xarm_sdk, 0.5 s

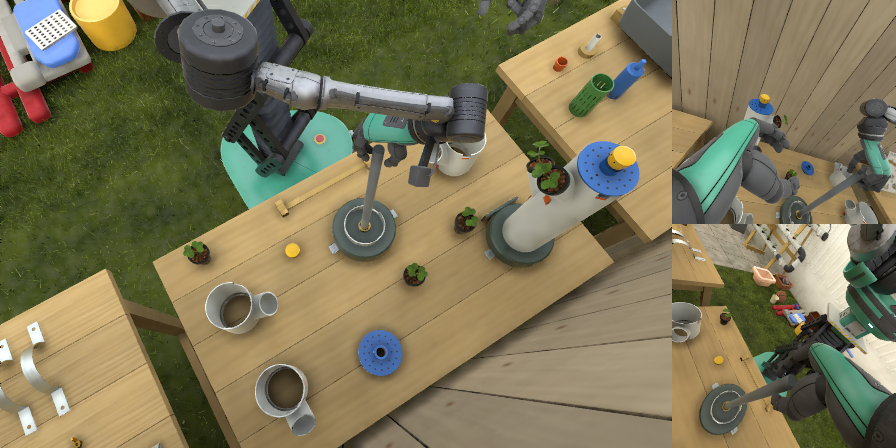R 463 -271 439, -1 1 -100, -100 -1 1, 25, tips 15 27 124, 24 67 126, 6 67 125, -10 41 66, -21 39 60. L 542 25 534, -18 -86 -48, -98 21 0, 46, tips 15 -16 124, 23 -77 125, 6 -77 125, -10 -40 66, -22 -39 60. Base. Camera 571 -629 1138, -16 29 -95, 88 48 0
right.set_servo_cartesian([462.9, -271.3, 438.8, 179.5, 0.4, -89.5])
right.set_gripper_position(224)
right.move_thumb(14.8, 26.7, 124.4)
right.move_index(23.6, 67.0, 125.8)
right.move_middle(6.3, 66.9, 125.4)
right.move_ring(-9.7, 40.6, 65.8)
right.move_little(-21.5, 39.1, 59.6)
left.set_servo_cartesian([541.9, 24.8, 534.4, -179.4, -61.0, -102.4])
left.set_gripper_position(403)
left.move_thumb(14.8, -16.5, 124.0)
left.move_index(23.4, -77.0, 125.2)
left.move_middle(6.3, -77.0, 125.0)
left.move_ring(-9.9, -40.1, 66.1)
left.move_little(-21.5, -38.8, 59.5)
base.move(0.0, 0.0, 0.0)

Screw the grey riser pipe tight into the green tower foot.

right.set_servo_cartesian([462.6, -272.0, 438.6, 179.8, 0.3, -92.1])
right.set_gripper_position(125)
right.move_thumb(14.8, 31.7, 124.4)
right.move_index(23.6, 59.8, 125.8)
right.move_middle(6.3, 61.9, 125.4)
right.move_ring(-9.8, 40.7, 65.1)
right.move_little(-21.1, 39.2, 59.1)
left.set_servo_cartesian([541.9, 24.8, 534.5, -179.4, -61.0, -102.4])
left.move_thumb(14.8, -16.6, 124.0)
left.move_index(23.3, -77.6, 124.9)
left.move_middle(6.3, -77.9, 125.0)
left.move_ring(-9.9, -40.6, 65.6)
left.move_little(-21.3, -38.8, 59.6)
base.move(0.2, 0.1, 0.0)
